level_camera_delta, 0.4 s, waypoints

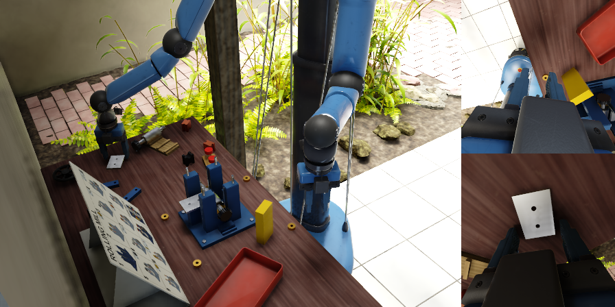R -482 956 1319, 0 100 0, -100 0 3, 68. L 161 797 837, 0 100 0, -100 0 -4, 30. Base. Camera 1778, -4 60 80, 100 7 0

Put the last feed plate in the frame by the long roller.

R500510500500500500500 B500500500
